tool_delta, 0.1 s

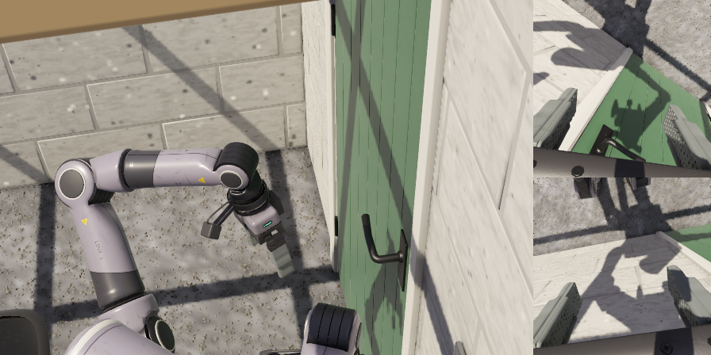R 20 1175 622, 0 100 0, -13 0 99, 94. L -76 1243 965, 20 97 -10, -49 19 85, 94. Camera 2405, -5 73 68, 100 7 0

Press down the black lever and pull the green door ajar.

R500500500 L476507512506493484500
